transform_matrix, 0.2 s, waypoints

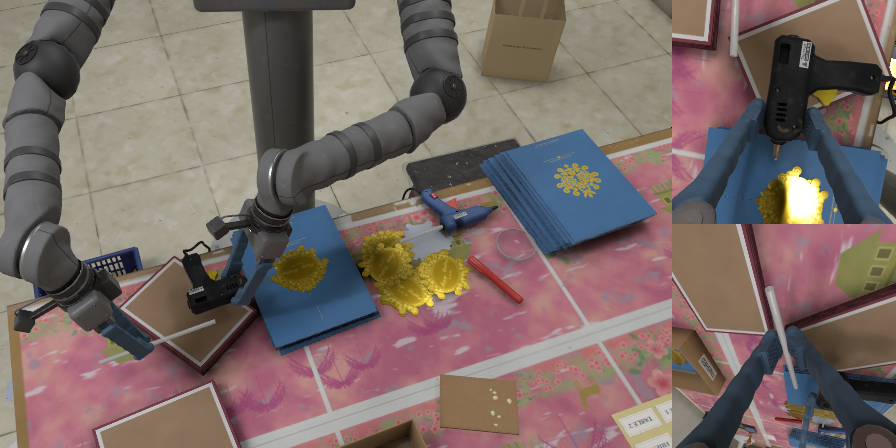R 728 -219 117, 9 39 -92, -87 -41 -27, 5. L 604 -74 93, 17 -38 -91, -94 -35 -3, 42. Camera 1278 51 1109, -62 4 -78, 5 100 1
right matrix: 0.483 -0.870 0.094 0.728 -0.822 -0.415 0.390 -0.219 -0.300 -0.265 -0.916 0.117; gripper: 0.005
left matrix: 0.302 -0.937 0.173 0.604 -0.857 -0.347 -0.382 -0.074 0.418 -0.033 -0.908 0.093; gripper: 0.042

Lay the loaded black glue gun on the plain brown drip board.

right matrix: 0.483 -0.870 0.093 0.725 -0.822 -0.415 0.389 -0.214 -0.300 -0.265 -0.916 0.117; gripper: 0.000
left matrix: 0.336 -0.917 0.215 0.607 -0.837 -0.395 -0.379 -0.010 0.432 -0.053 -0.900 0.102; gripper: 0.032
